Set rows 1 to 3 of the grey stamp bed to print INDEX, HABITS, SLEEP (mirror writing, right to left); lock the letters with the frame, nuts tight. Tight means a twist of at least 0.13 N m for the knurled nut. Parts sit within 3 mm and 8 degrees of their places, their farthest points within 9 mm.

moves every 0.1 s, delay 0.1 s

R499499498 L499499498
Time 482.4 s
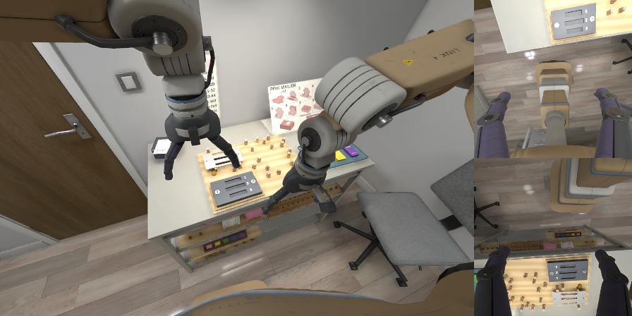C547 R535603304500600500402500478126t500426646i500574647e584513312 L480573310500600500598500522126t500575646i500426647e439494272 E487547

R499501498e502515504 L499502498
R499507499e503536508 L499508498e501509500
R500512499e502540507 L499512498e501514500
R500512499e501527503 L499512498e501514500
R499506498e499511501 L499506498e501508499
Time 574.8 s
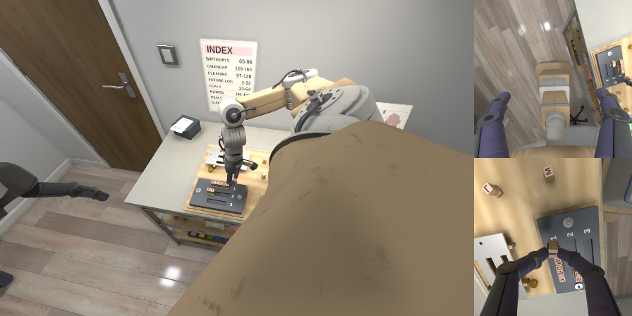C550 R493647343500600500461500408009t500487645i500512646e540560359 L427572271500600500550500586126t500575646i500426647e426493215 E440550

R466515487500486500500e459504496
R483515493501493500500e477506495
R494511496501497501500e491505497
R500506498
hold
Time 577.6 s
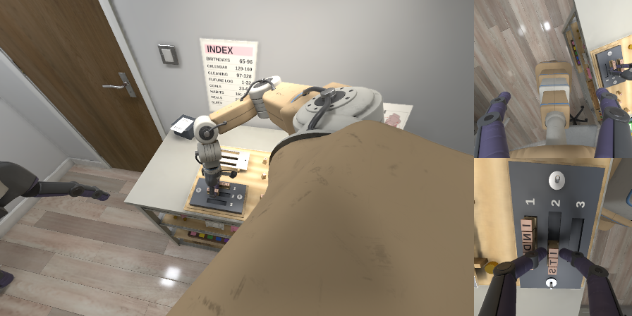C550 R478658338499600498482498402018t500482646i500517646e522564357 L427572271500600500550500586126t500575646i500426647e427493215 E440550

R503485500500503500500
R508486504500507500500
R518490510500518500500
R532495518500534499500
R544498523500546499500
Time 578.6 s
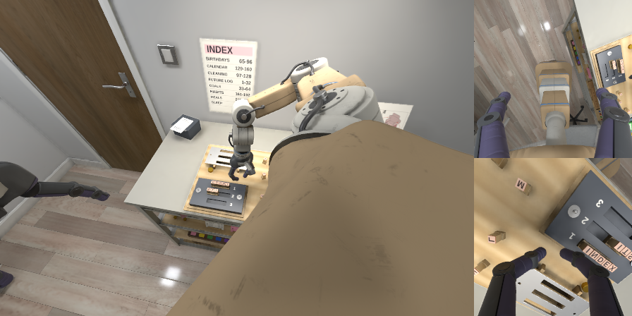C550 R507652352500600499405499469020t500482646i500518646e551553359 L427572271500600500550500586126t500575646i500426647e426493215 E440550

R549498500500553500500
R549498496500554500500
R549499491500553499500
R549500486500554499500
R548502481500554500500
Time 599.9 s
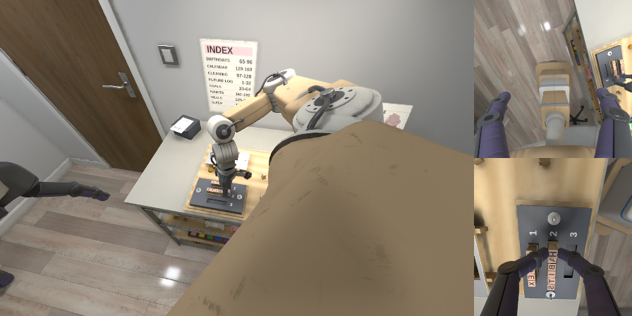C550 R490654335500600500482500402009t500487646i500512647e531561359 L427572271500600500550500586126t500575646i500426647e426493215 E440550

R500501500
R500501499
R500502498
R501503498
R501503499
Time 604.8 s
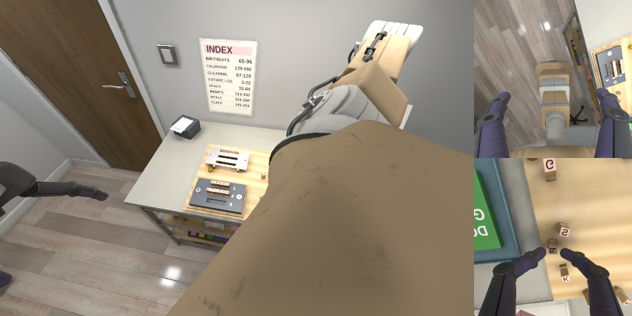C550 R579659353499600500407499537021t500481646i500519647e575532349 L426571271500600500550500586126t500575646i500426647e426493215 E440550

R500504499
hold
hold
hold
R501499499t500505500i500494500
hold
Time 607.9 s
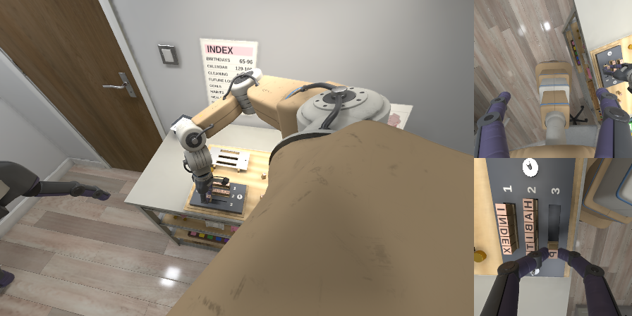C550 R471655330500600499481500402009t500487646i500512647e510559356 L427572271500600500550500586126t500575646i500426647e427493215 E440550

hold
R500499499
R500501499500500501500
R500502499
R501503499
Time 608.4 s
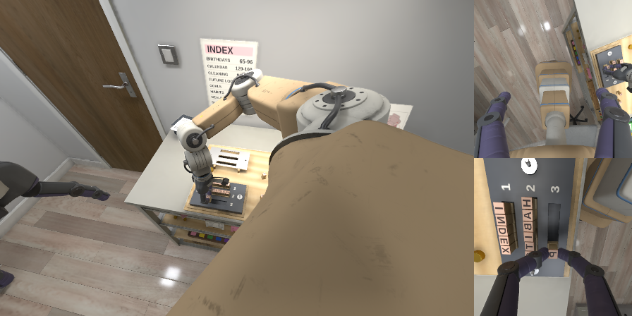C550 R471656330499600499481499402009t500487646i500512647e510560356 L427572271500600500550500586126t500575646i500426647e427493215 E440550

R500504498
R499503498
R499502499
R499501499
R500500499
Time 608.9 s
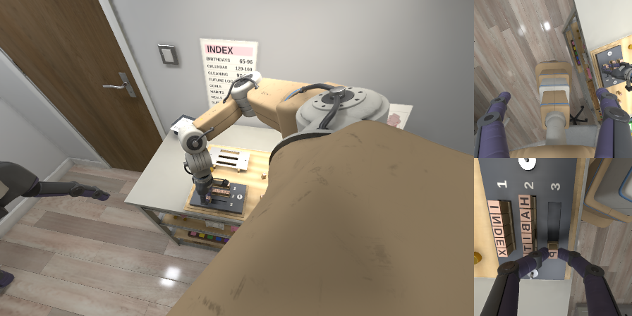C550 R470658330499600499481499402009t500487646i500512647e510561355 L427572271500600500550500586126t500575646i500426647e427493215 E440550

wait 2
Rt500507497i500490496
Rt500499500i500499500
Rt500498500i500502500
Rt500496500i500504500
Rt500496500i500504500
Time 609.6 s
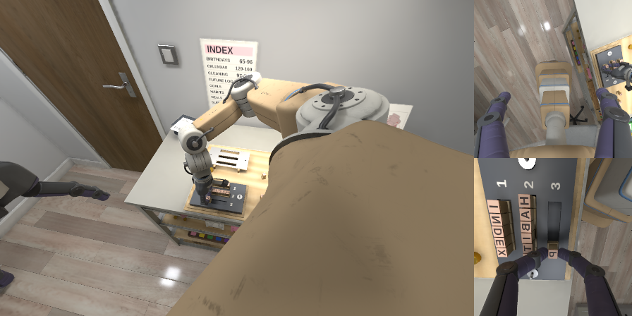C550 R470658330499600499481499402013t500485646i500514647e510561355 L427572271500600500550500586126t500575646i500426647e427493215 E440550

hold
Ri500502500
hold
R500495498i500501500
R500490498
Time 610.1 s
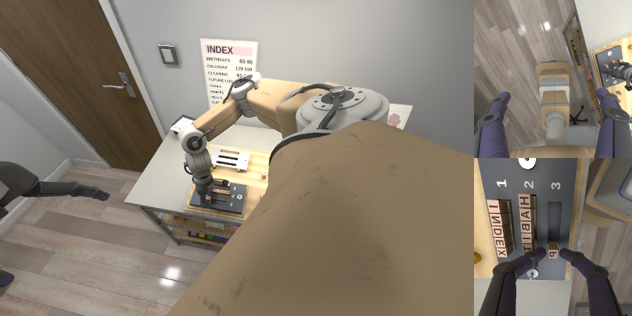C550 R470658330499600499481499402020t500482646i500518647e510561355 L427572271500600500550500586126t500575646i500426647e427493215 E440550

R502486500
R505486503500499500500
R515489511500495500500
R528494521500491500500
R538498529500488500500
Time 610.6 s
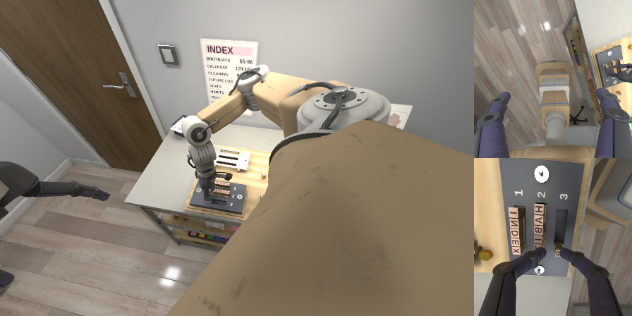C550 R477652335499600499488499401020t500482646i500518647e518557359 L427572271500600500550500586126t500575646i500426647e427493215 E440550

R544499534500486500500
R545498535500486500500
R547498536501486500500
R546498536501485500500
R545498536500485500500
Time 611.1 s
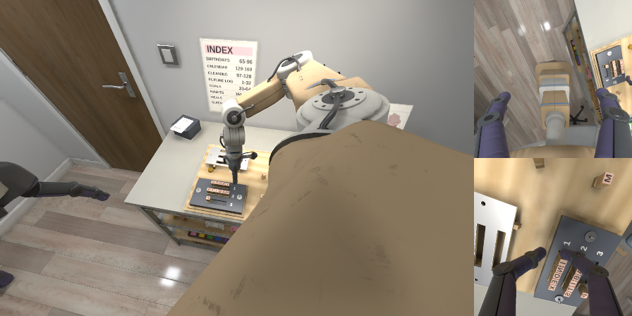C550 R499652353499600499512499401020t500482646i500518647e540551361 L427572271500600500550500586126t500575646i500426647e426493215 E440550

R547499537500485500500
R547499537501485500500
R546499536501485500500
R546501536501485500500
R546503536501485500500
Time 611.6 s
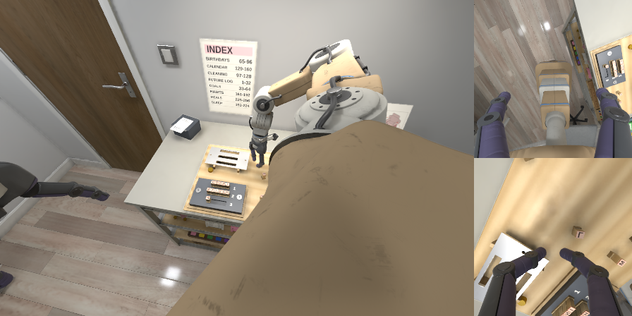C550 R524653374499600499539500408020t500482646i500518647e559544358 L427572271500600500550500586126t500575646i500426647e426493215 E440550

R546504536501485500500
R545504536501485500500
R542505533501486500500
R533504525501489499500
R521501516501493499500
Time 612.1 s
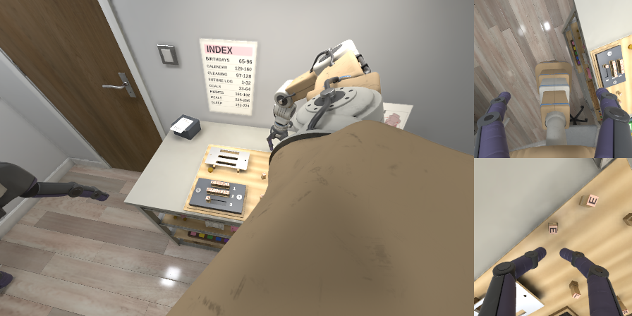C550 R548656393500600499562500422020t500482646i500518647e562545356 L427572271500600500550500586126t500575646i500426647e426493214 E440550

R509500506501497500500
hold
hold
hold
R500501498
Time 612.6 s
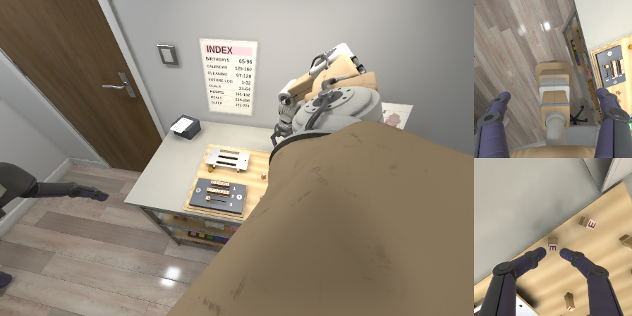C550 R552657396500600500566500425020t500482646i500518647e560546357 L427572271500600500550500586126t500575646i500426647e426493214 E440550

R500504498
R500507498
R500509498
R500507498
R500504498
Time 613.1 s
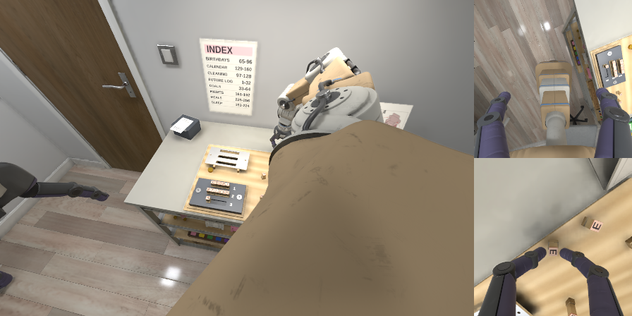C550 R552661396500600500566500425020t500482646i500518647e558549357 L427572271500600500550500586126t500575646i500426647e426493214 E440550

hold
hold
R501498498
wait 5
R501497498
hold
hold
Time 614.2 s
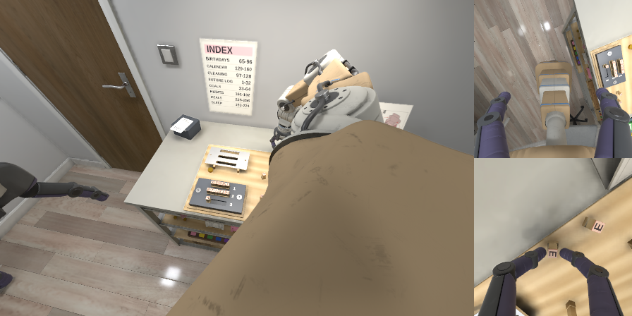C550 R552662396500600500566500424020t500482646i500518647e558549357 L427572271500600500550500586126t500575646i500426647e426493214 E440550

hold
R500499498t500505500i500494500
R499500499
hold
R500497497t500505500i500494499
R496491494500501500500t500503499i500494498
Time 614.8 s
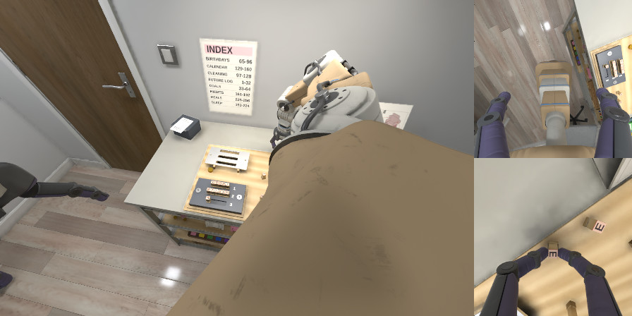C550 R552662396500600500566500424012t500486646i500514647e558550357 L427572271500600500550500586126t500575646i500426647e426493214 E440550

R490484490500503500500t500508496i500487494
R478471479500508500500t500512494i500480491
R466462467500512500500
R458466461500514500500t500512495i500481491
R456477459499515500500
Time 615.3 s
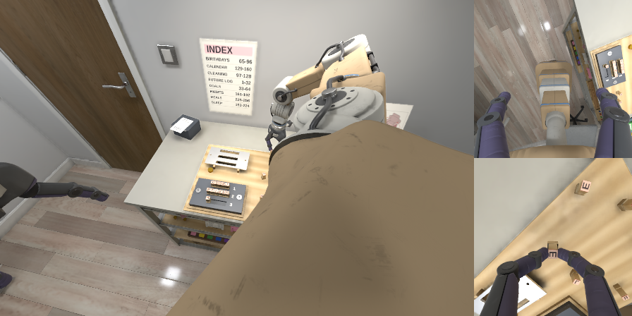C550 R540650386500600501555501416009t500487645i500512646e565541355 L427572271500600500550500586126t500575646i500426647e426493214 E440550

R453487458499515500500
R454495458499516500500
R454499458499516500500
R453499457499516500500
R455498457500516500500
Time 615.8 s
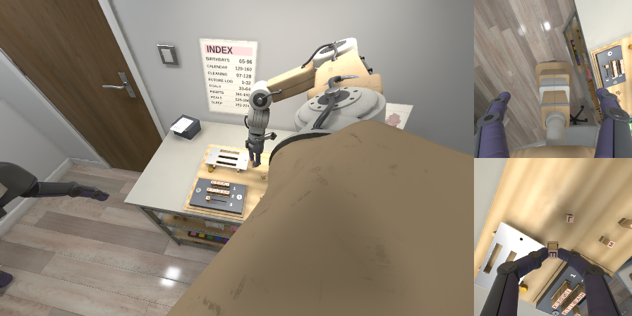C550 R515646364500600500528500404009t500487645i500512646e560543357 L427572271500600500550500586126t500575646i500426647e426493215 E440550

R456498458500515500500e458515509
R454499458500516500500e450513508
R454499459500516500500e445516503
R456499459499516500500e446516498
R458501459499515500500e444511494
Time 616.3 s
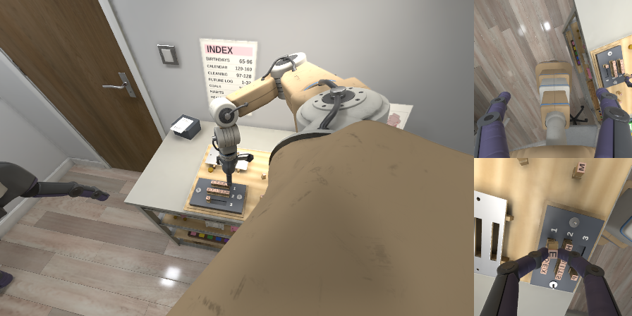C550 R490646342500600500500500400009t500487645i500512646e535552361 L427572271500600500550500586126t500575646i500426647e426493215 E440550

R464509466500513500500e450509491
R474518475500510501500
R486519486
R496514494500502500500
R500507498
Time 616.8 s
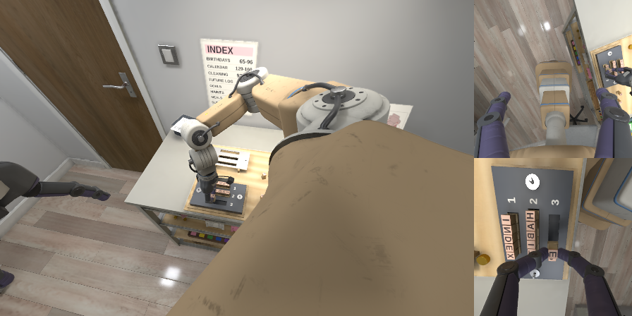C550 R475653329500600500482500402009t500487645i500512646e513559357 L427572271500600500550500586126t500575646i500426647e427493215 E440550

hold
hold
hold
R501499499500500501500
R500501499499499502500
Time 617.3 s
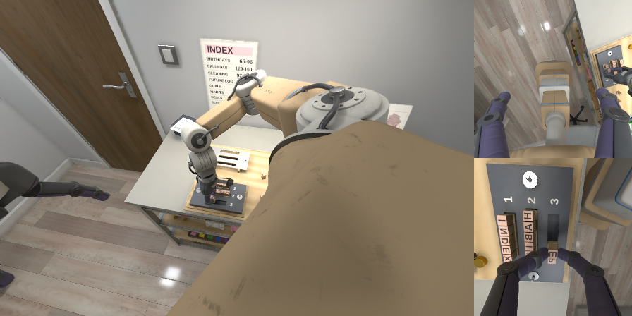C550 R475655329500600500482500402009t500487645i500512646e513560356 L427572271500600500550500586126t500575646i500426647e427493215 E440550

R500502499
R500503499
R500503498
R500503498
R499503499
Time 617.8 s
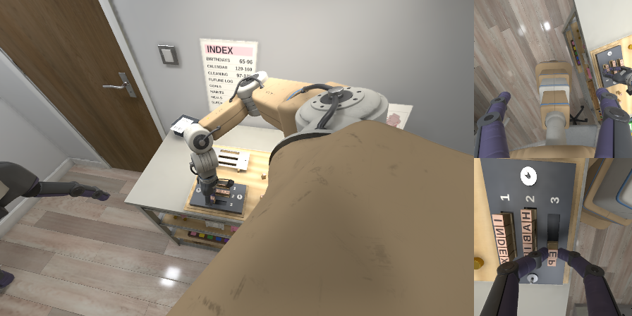C550 R475657329499600499482499402009t500487645i500512646e514561356 L427572271500600500550500586126t500575646i500426647e427493215 E440550

R499502499
hold
hold
hold
Rt500506497i500490496
Rt500501500i500499500
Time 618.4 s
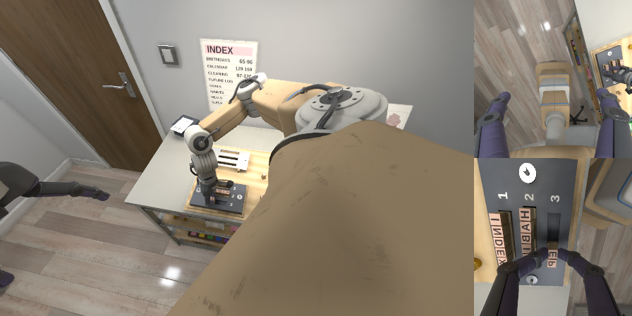C550 R474658329499600499482499402009t500487645i500512646e513562356 L427572271500600500550500586126t500575646i500426647e427493215 E440550

Rt500498500i500502500
Rt500496500i500504500
hold
Ri500503500
Ri500503500
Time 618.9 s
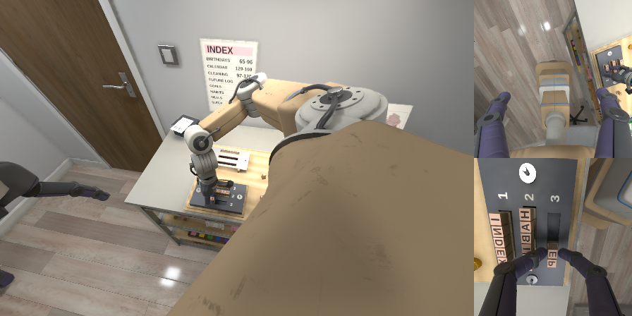C550 R474658329499600499482499402017t500482646i500516647e513562356 L427572271500600500550500586126t500575646i500426647e427493215 E440550

Rt500499500
R500495499
R501489499500501500500
R507484503500506500500
R518482511500514500500
R531485519500523500500
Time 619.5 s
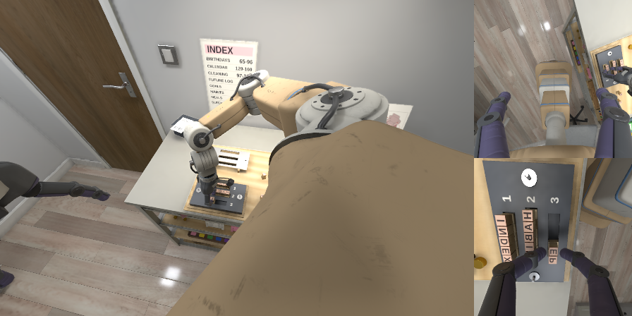C550 R476654330499600499479499402020t500482646i500518647e515560357 L427572271500600500550500586126t500575646i500426647e427493215 E440550

R543492526500531500500
R549498531500536499500
R550499532499538499500
R551498532499539500500
R550498531500538500500
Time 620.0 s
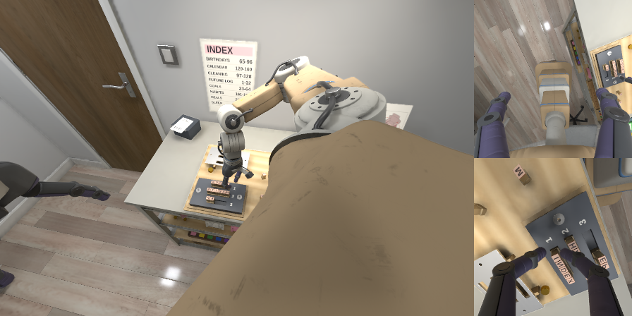C550 R498651344499600499428499431020t500482646i500518647e542553361 L427572271500600500550500586126t500575646i500426647e426493215 E440550

R551498533500539499500
R550498532500538499500
R551499533500539499500
R550499532500537500500
R550499532501537500500
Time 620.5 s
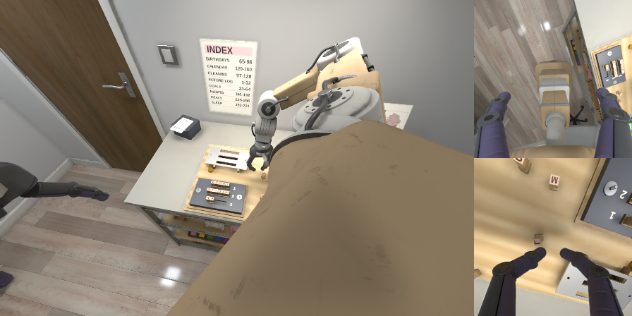C550 R526651363499600499400499498020t500482646i500518647e564542355 L427572271500600500550500586126t500575646i500426647e426493215 E440550

R550501531501538499500
R551504532500539499500
R551507533500539500500
R549507531501537500500
R546507529501534499500
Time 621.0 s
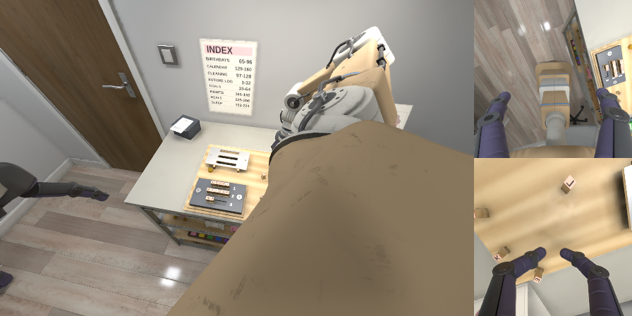C550 R553654381499600499424500565020t500482646i500518647e570538352 L427572271500600500550500586126t500575646i500426647e426493215 E440550

R538506523501528499500
R522504513501517500500
R511501506501509500500
R504499501
hold
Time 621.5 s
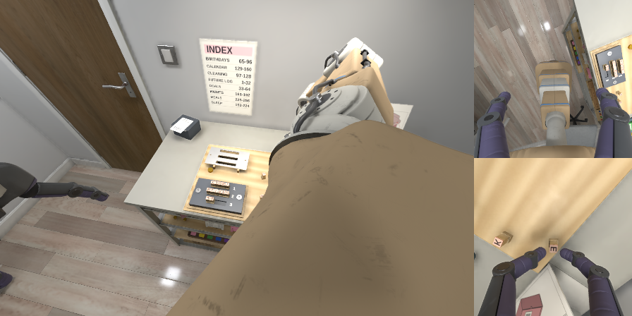C550 R570657392499600500458500591020t500482646i500518647e567543354 L426572271500600500550500586126t500575646i500426647e425493214 E440550

hold
R500501498
R500504499
R500507499
R500509498
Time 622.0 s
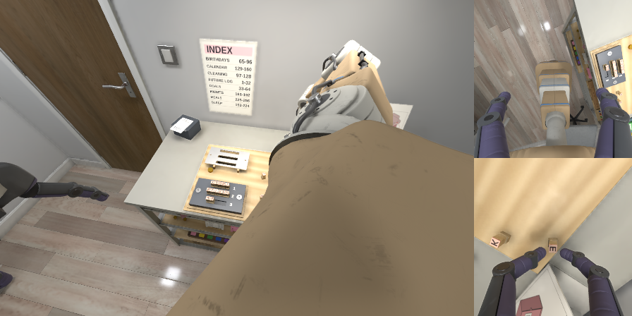C550 R570659392500600500459500591020t500482646i500518647e566544354 L426572271500600500550500586126t500575646i500426647e426493215 E440550

R501507498
R500504498
hold
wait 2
R500499498t500504500i500495500
hold
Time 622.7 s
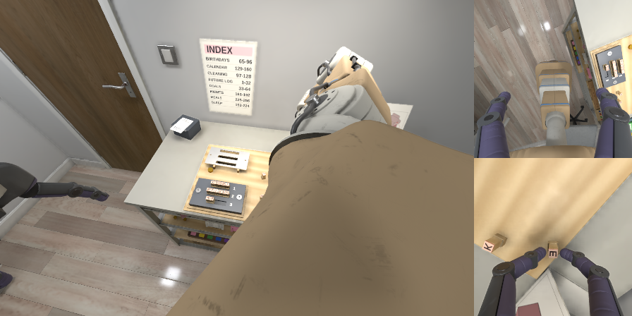C550 R570662392500600500459500591020t500482646i500518647e564547355 L426572271500600500550500586126t500575646i500426647e426493214 E440550

Rt500504500i500495500
R499497498t500504501i500495500
R495490495500496500500t500504500i500497500
R488481490500490500500t500503498i500493497
R473469478500478500500t500508495i500486493
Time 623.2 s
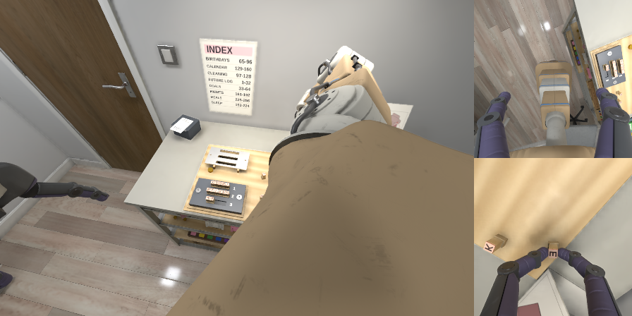C550 R569661391500600500456500590011t500486647i500514648e565546354 L426572271500600500550500586126t500575646i500426647e426493214 E440550

R458461468500466500500t500511494i500480490
R450467463500460500500t500512495
R448480462499458500500i500482492
R446490460499456500500
R448497461499458500500
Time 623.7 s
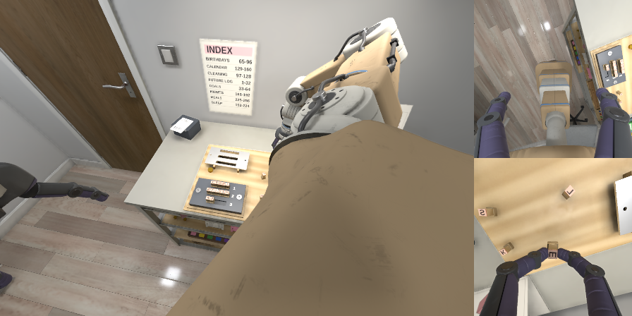C550 R547646376500600501412500548009t500487645i500512646e573534351 L426572271500600500550500586126t500575646i500426647e426493215 E440550

R447499461499458500500
R447499461500458500500
R447499460500457500500
R446499460500457500500
R447499461499458500500e450528512
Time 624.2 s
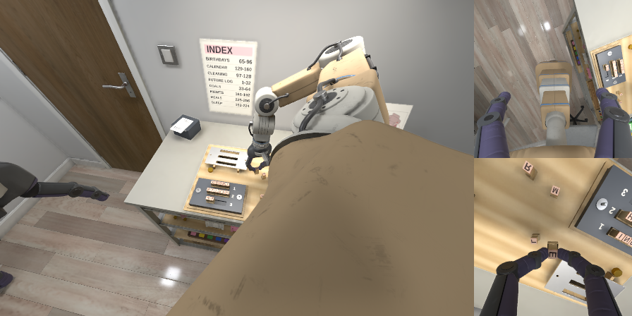C550 R518646355500600501405500469009t500487645i500512646e561544357 L427572271500600500550500586126t500575646i500426647e426493215 E440550

R448499461499459500500
R447498461500458500500e435520504
R449500461500459500500e430510500
R457509467500465500500e436504495
R467517474500473500500e451508490
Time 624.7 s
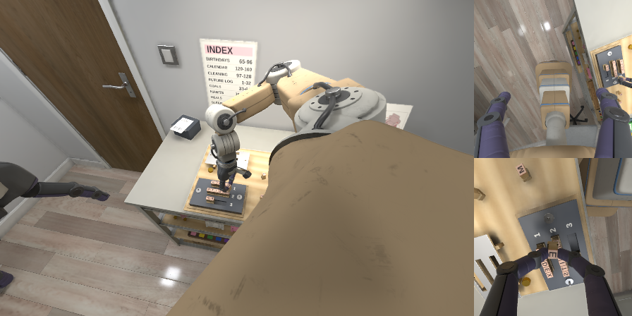C550 R486647333500600500462500407009t500487645i500512646e522556360 L427572271500600500550500586126t500575646i500426647e426493215 E440550

R481518485500484500500
R494516494
R500509497500499501500
hold
hold
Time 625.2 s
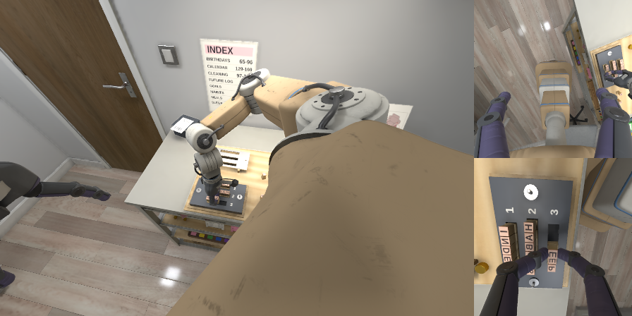C550 R479655328501600500482500402009t500487645i500512646e515560357 L427572271500600500550500586126t500575646i500426647e427493215 E440550

hold
R499500499
R499501499499500500500
R500502499
R500503499
